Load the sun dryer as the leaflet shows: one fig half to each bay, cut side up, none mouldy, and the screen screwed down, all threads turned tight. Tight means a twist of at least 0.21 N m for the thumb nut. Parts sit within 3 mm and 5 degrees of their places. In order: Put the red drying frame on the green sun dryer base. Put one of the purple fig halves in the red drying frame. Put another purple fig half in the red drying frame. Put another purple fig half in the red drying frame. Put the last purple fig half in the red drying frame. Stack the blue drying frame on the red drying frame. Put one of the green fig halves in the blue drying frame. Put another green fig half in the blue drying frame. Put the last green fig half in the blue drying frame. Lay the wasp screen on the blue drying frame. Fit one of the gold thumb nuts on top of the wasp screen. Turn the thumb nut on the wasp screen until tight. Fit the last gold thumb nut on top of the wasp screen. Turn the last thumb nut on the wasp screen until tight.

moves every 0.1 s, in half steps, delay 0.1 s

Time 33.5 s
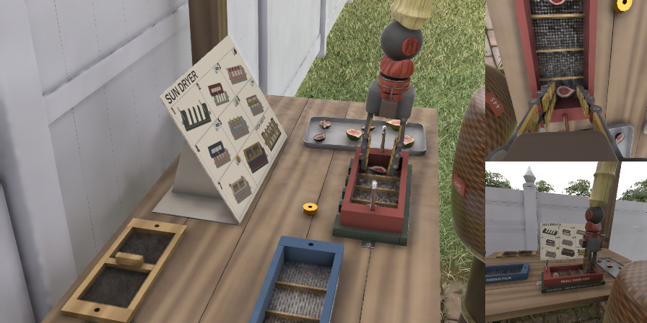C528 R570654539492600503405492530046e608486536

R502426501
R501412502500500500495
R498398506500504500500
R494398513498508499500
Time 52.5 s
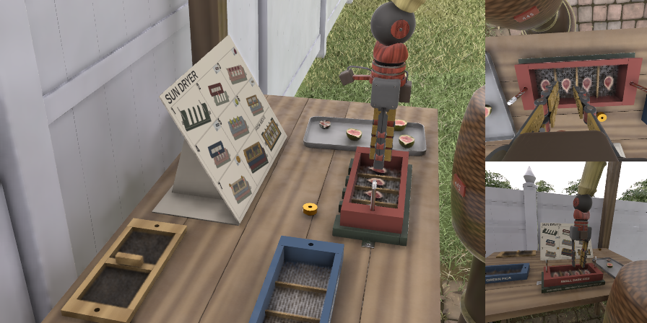C528 R567639525499600500468500405031e620478532

R478418475488570499540
R464444457487582496540
R455472446487586496540
R453488444487586494540
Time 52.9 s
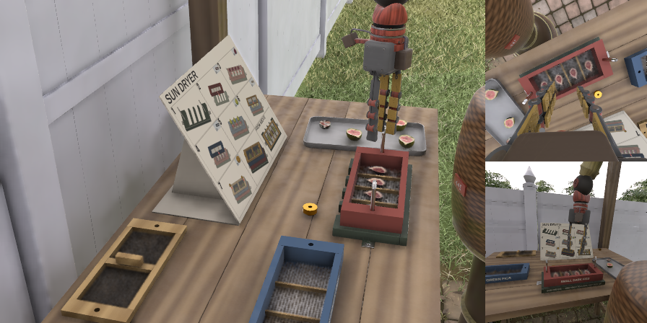C528 R562625519498600492426493434054e626474532

R459500447485584494540
R460504450483584493540
R461508454484584491540
R461508454482584489540
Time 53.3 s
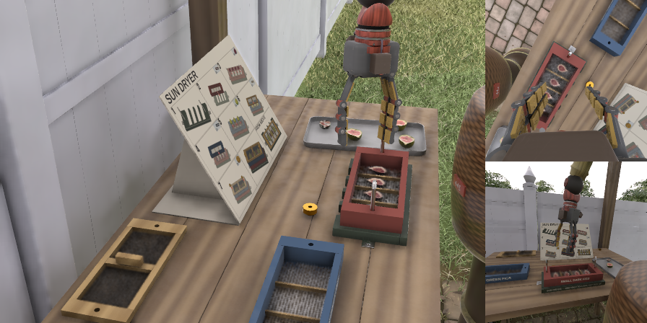C528 R552625508496599484401494488089e620476529

R465510455483582487538
R466510457483580487500
R466510457481578485500
R468508458481578485500
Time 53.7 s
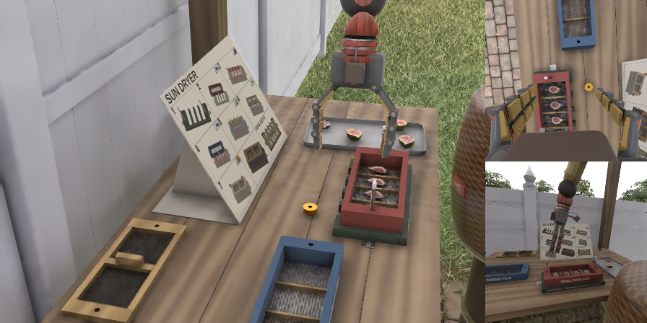C528 R545628498494597476411505545124e612479527

R470510459482576483500
R470510459481576480500
R472510459481574478500
R474510460481572478500
